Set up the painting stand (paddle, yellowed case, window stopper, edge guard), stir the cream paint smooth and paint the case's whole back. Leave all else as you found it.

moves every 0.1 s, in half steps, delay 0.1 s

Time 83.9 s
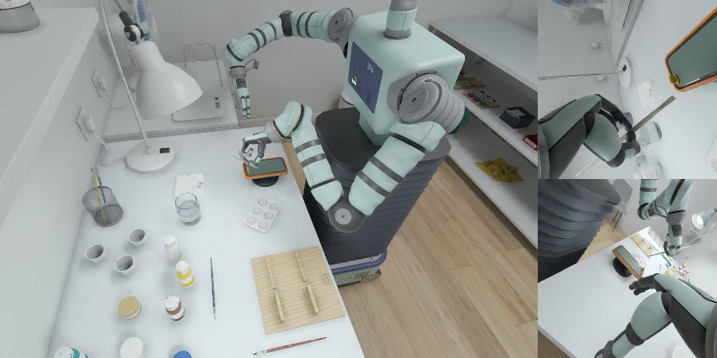C547 R481657486500600500522500402081t513484601i518594602m503595603e522605561 L486649403463575445581497441000t515470591i516456592m505462554e554646357

L482498534509562495500
L480500533507562494500
L478502532507564494500
L477506534509560495500
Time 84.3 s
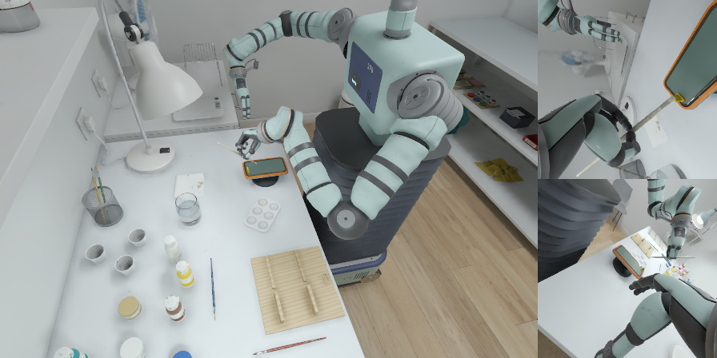C547 R481657486500600500522500402081t513484601i518594602m503595603e522605561 L481650412446579470545497411000t515470591i516456592m505462554e550634344

L477516536508538497500
L477526534505516498500
L486518523501506498500
L499504508500502500500
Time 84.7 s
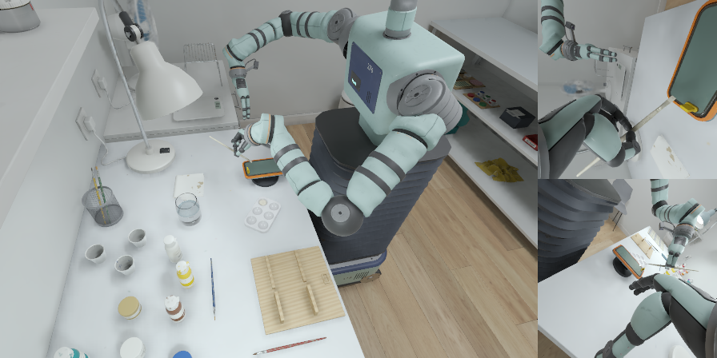C547 R481657486500600500522500402081t513484601i518594602m503595603e522605561 L476654420443581487522500402000t515470591i516456592m505462554e546630344

hold
L503498497
hold
hold
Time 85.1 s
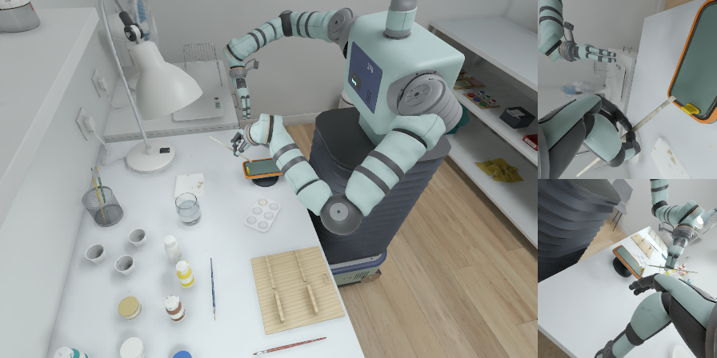C547 R481657486500600500522500402081t513484601i518594602m503595603e522605561 L476654421443581487522500402000t515470591i516456592m505462554e545630345

L502498496
hold
hold
hold
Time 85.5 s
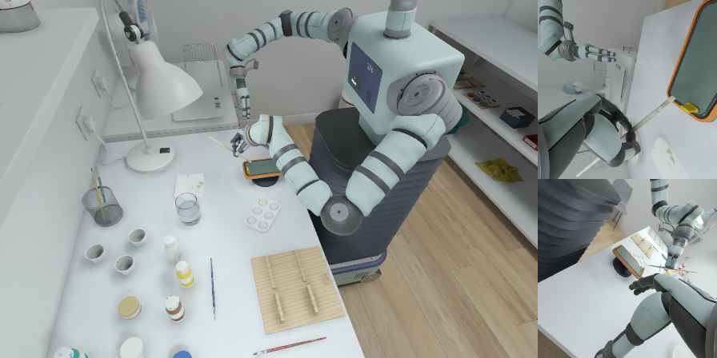C547 R481657486500600500522500402081t513484601i518594602m503595603e522605561 L476654421443581487522500402000t515470591i516456592m505462554e545630345

Le489476489
Le471434471
L503496499e462406467
Le460398475
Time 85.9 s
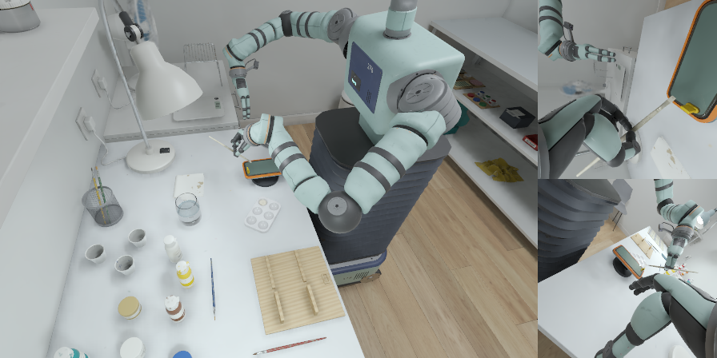C547 R481657486500600500522500402081t513484601i518594602m503595603e522605561 L476655421442581487522500402000t515470591i516456592m505462554e542623342

Le462398487
Le464402498
Le467406508
Le470410516
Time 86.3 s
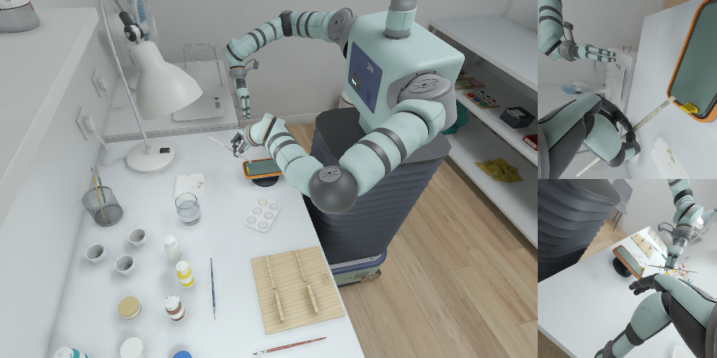C547 R481657486500600500522500402081t513484601i518594602m503595603e522605561 L476654421442581487522500402000t515470591i516456592m505462554e534602338

L503502499e475426520
L503520497e485476515
L501536498e494520508
L491540496e496532509
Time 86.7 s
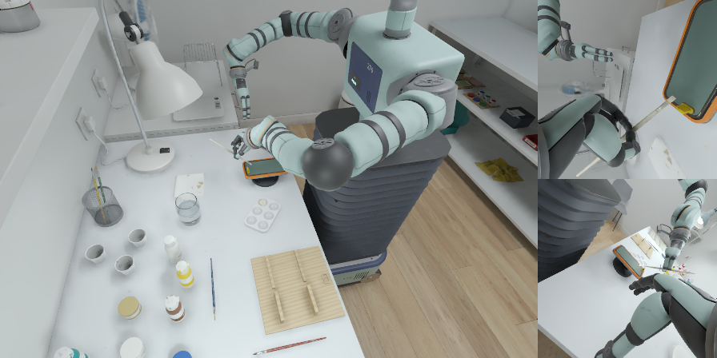C547 R481657486500600500522500402081t513484601i518594602m503595603e522605561 L476658420443581487522500402000t515470591i516456592m505462554e529589341

L482534501e493528517
L483518532e479520535
L486502555e471514549
L490496539t501496499e482508534
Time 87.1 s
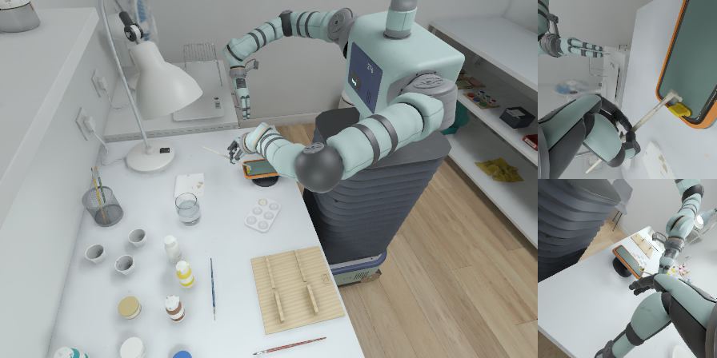C547 R481657486500600500522500402081t513484601i518594602m503595603e522605561 L472664425443581487522500402000t514470591i516455592m505462554e527594346

L498496504e498500506
L511498463e515496474
L516496440e524492456
L509496456e515492474
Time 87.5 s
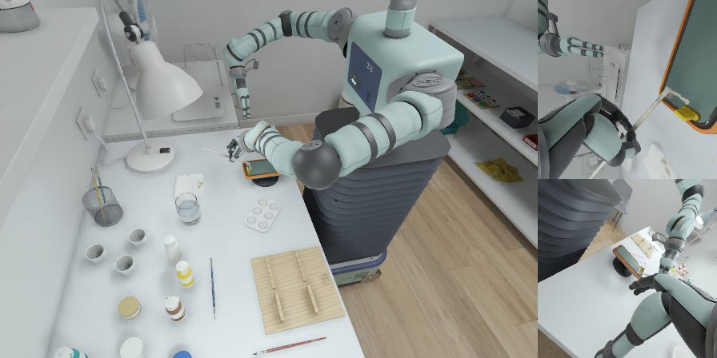C547 R481657486500600500522500402081t513484601i518594602m503595603e522605561 L472664423443581487522500402000t515470591i516455592m505462554e526595347

L500498494
L492496536500498500500
L487498557
L490496539
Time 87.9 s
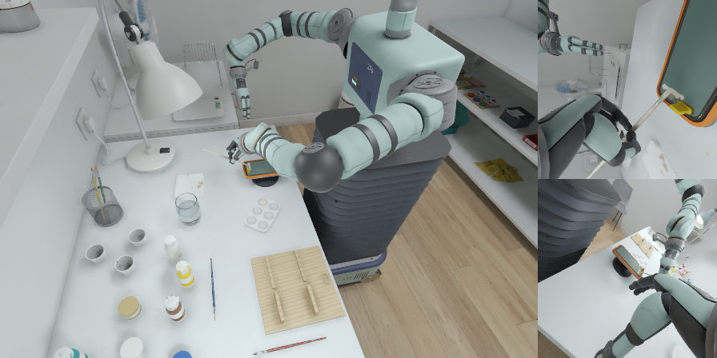C547 R481657486500600500522500402081t513484601i518594602m503595603e522605561 L471664425443581487522500403000t515470591i516455592m505462554e527594346

L498496504
L509496463
L516498440
L511498457
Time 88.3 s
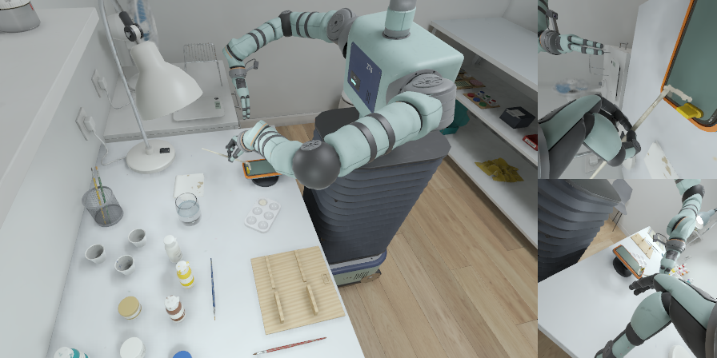C547 R481657486500600500522500402081t513484601i518594602m503595603e522605561 L471664423443581487523500403000t515470591i516455592m505462554e526595347

L500496494
L490496535
L485498557
L490498539
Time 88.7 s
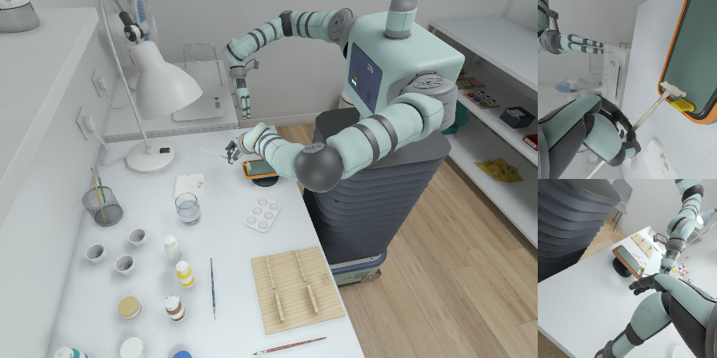C547 R481657486500600500522500402081t513484601i518594602m503595603e522605561 L470664424443581487522500403000t515470591i516455592m505462554e527595346

L500496504
L511496461
L516496440
L510498459
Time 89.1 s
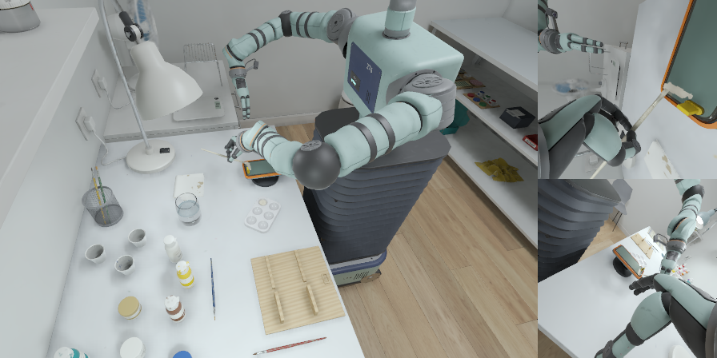C547 R481657486500600500522500402081t513484601i518594602m503595603e522605561 L470664423443581487522500403000t515470591i516455592m505462554e526595347

L500498494
L490498535e478498532
L489494558
L505478541
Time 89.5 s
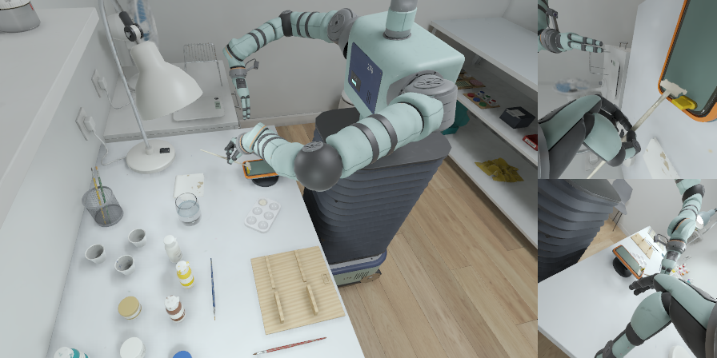C547 R481657486500600500522500402081t513484601i518594602m503595603e522605561 L469664424443581487522500403000t515470591i516455592m505462554e526594346

L522466515500492500500
L530478495500462500500
L529492486500434500500
L526496485499420502500e495556534
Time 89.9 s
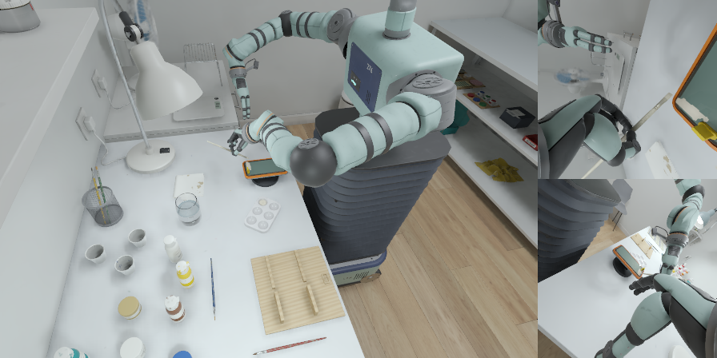C547 R481657486500600500522500402081t513484601i518594602m503595603e522605561 L473660427447581476541500409000t515469591i516455592m505462554e525595349

L524498484499416502500e490552550
L524498484499416502500e492554557
L525498482499418502500e495558560
L525496480500418500500e495548565
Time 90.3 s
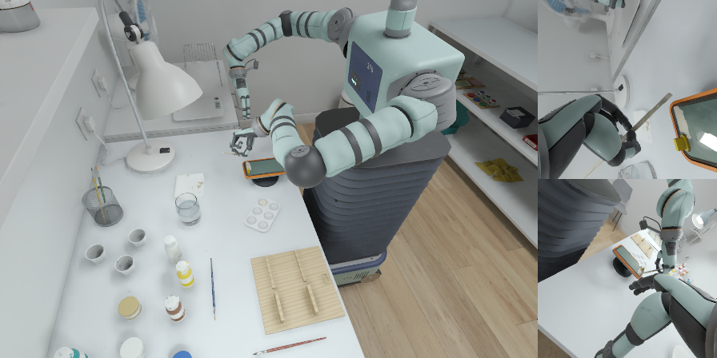C547 R481657486500600500522500402081t513484601i518594602m503595603e522605561 L479660422471581450587500450000t515469591i516455592m505462554e523607359

L525496480498416499500e495538565
L525498482497418501500e482496564
L523502481497426501500e466438557
L516512476497454501500e475442529
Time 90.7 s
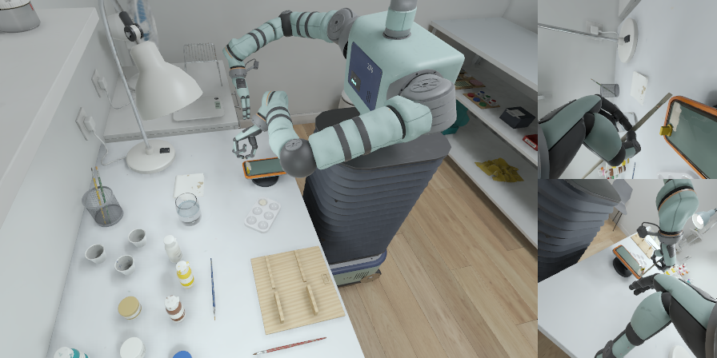C547 R481657486500600500522500402081t513484601i518594602m503595603e522605561 L485660418505581442600500509000t515469591i516455592m505462554e521613372

L518522477e490470504
L550516494e486454514
L583502513502500501500e479422541
L598496520e481416562
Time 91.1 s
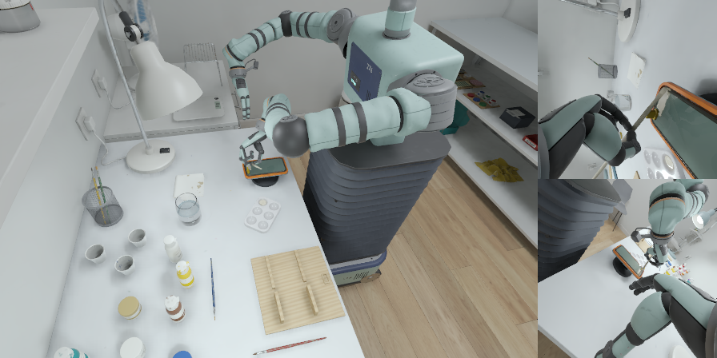C547 R481657486500600500522500402081t513484601i518594602m503595603e522605561 L494664416512581443598501522000t515470591i516455592m505462554e517601376

L601496522
L601496522e498450575
L590496517499498497500e504458575
L555498507e504478543
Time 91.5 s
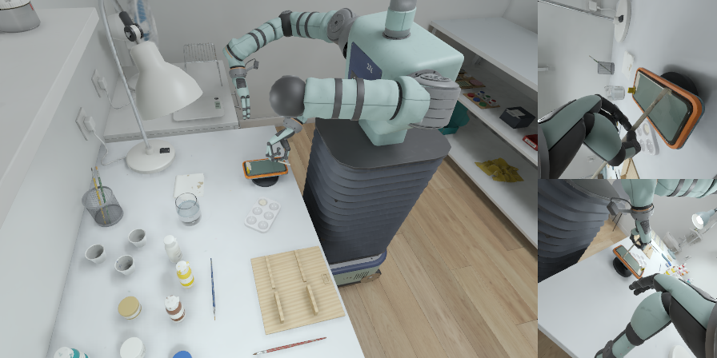C547 R481657486500600500522500402081t513484601i518594602m503595603e522605561 L515664421512581443598501521000t515470591i516455592m505462554e514586391

L512498498
L460498488
L421498481
L406498477e498532432
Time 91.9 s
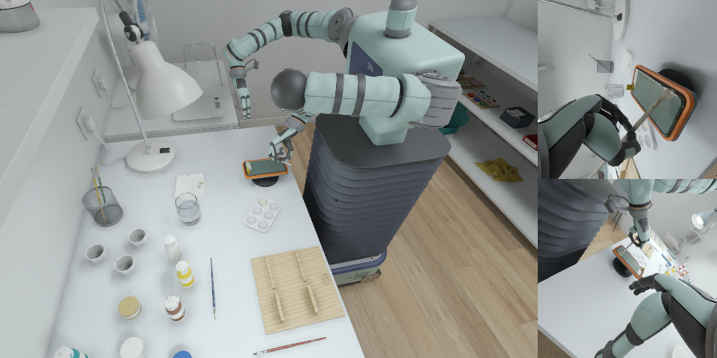C547 R481657486500600500522500402081t513484601i518594602m503595603e522605561 L513664420513581443598500522000t515469591i516455592m505462554e515583394

L404498476e502540438
L404498476e504538448
L414496478e505534461
L452496485t501496497i500503498
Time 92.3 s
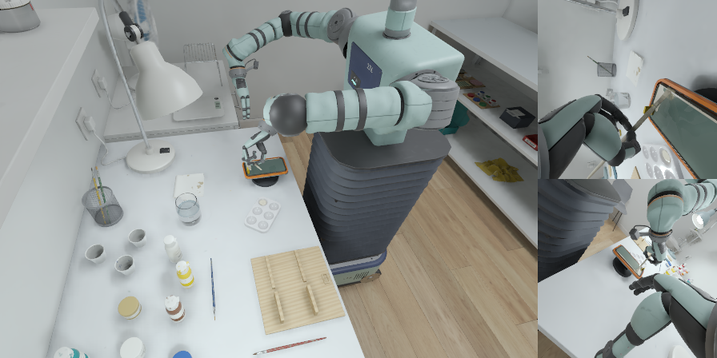C547 R481657486500600500522500402081t513484601i518594602m503595603e522605561 L491664415514581443597499523000t515469591i516455592m505462554e515590381

L498496495
L547496506
L586496518
L600498524
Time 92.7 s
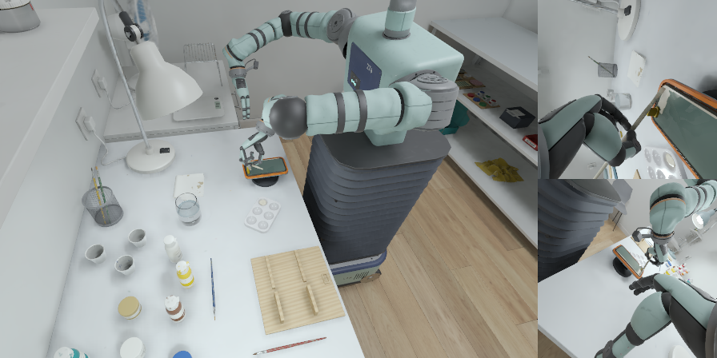C547 R481657486500600500522500402081t513484601i518594602m503595603e522605561 L494664415513581443598500522000t516469590i516455591m505462554e515591380

L601498522e498476553
L601498522e502480559
L592498518e504482560
L557496508
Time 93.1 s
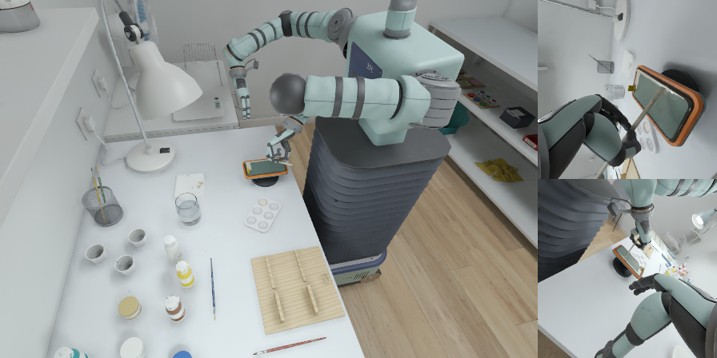C547 R481657486500600500522500402081t513484601i518594602m503595603e522605561 L515664420512581443598501521000t516469590i516455591m505462554e514584392

L513498499
L460498488
L420498480e496524436
L404498476e499534428
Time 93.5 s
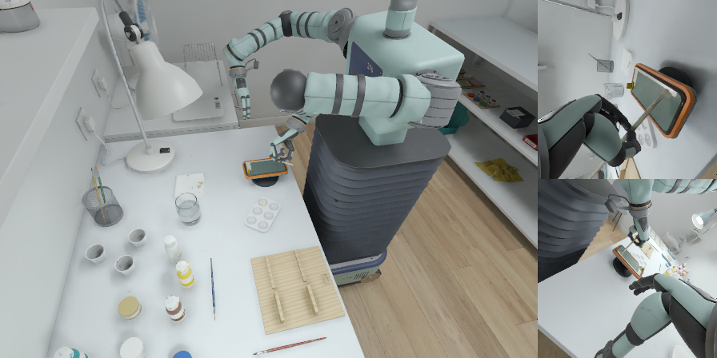C547 R481657486500600500522500402081t513484601i518594602m503595603e522605561 L513664419513581443598500522000t516469590i516455591m505462554e514583393

L402498475e502536436
L404498476e506538448
L414496478
L450496484
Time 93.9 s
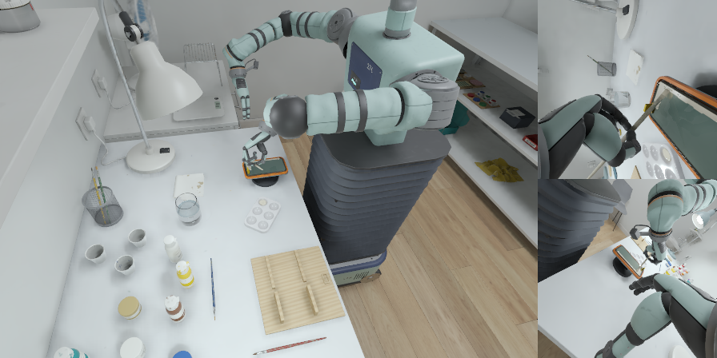C547 R481657486500600500522500402081t513484601i518594602m503595603e522605561 L491664414514581443597499523000t516469590i516455591m505462554e515591380

L496498494
L549498507
L588498519
L600496524
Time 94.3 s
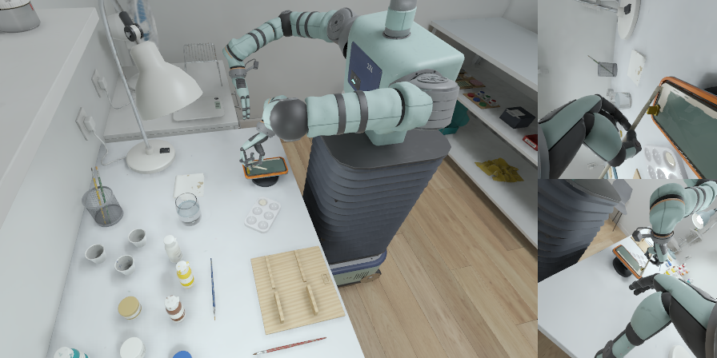C547 R481657486500600500522500402081t513484601i518594602m503595603e522605561 L494664414513581443598500522000t516470590i516455591m505462554e515591379

L593496521e496478546
L555496509
L519498501t499497498
hold
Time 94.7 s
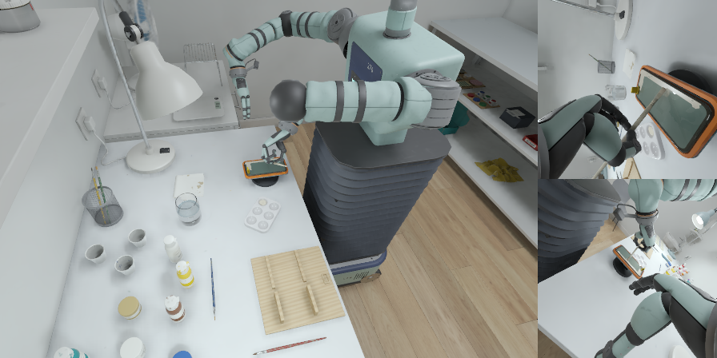C547 R481657486500600500522500402081t513484601i518594602m503595603e522605561 L509664417512581443598501522000t516470590i516455591m505462554e514586387

hold
L545496512
L580496520
L559496513e503494536
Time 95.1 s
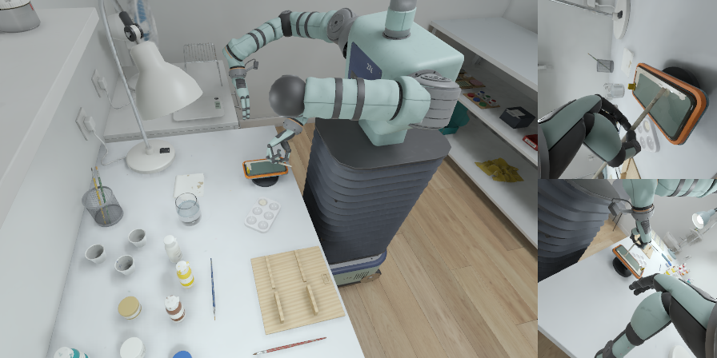C547 R481657486500600500522500402081t513484601i518594602m503595603e522605561 L515664419513581443598500522000t516470590i516455591m505462554e514585391

L523498503e500504504
hold
L502498496
hold
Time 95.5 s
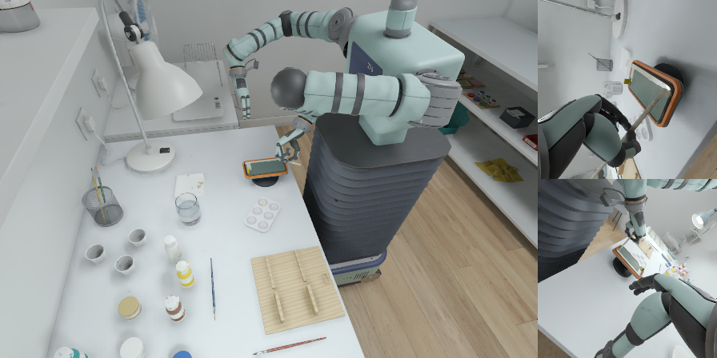C547 R481657486500600500522500402081t513484601i518594602m503595603e522605561 L520664420513581443598500522000t515470590i516455591m505462554e515583396

hold
hold
hold
L498472504
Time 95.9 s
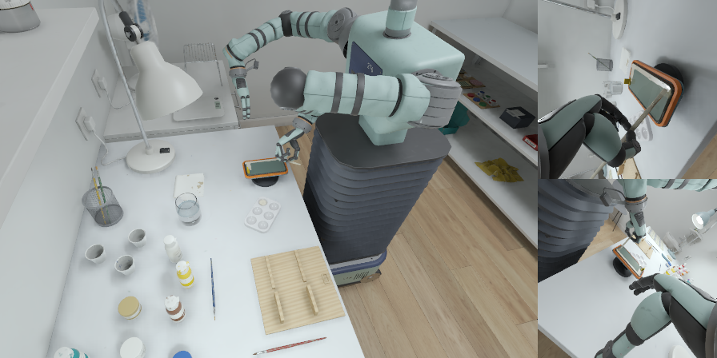C547 R481657486500600500522500402081t513484601i518594602m503595603e522605561 L520664420513581443598500522000t515470590i516455591m505462554e515583396

L493448501e502442505
L480452470496504498500e501446472
L466466434490510498500e499460439
L456482411486516498500e501474425
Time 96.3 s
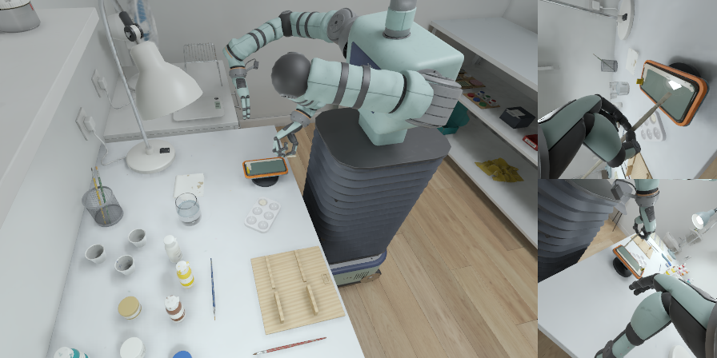C547 R481657486500600500522500402081t513484601i518594602m503595603e522605561 L517656416512580441598500520000t515470590i516455591m505462554e515574394

L455496404484518498500
L460508412486516498500
L466518424487514499500
L471528438491508501500
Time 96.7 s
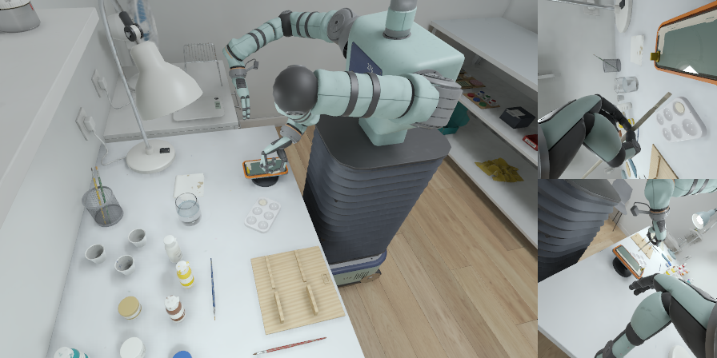C547 R481657486500600500522500402081t513484601i518594602m503595603e522605561 L507656396505573432600499507000t515470590i516455591m505462554e516572376

L477536450e511554435
L481544458e514562439
L484544461
L493526475
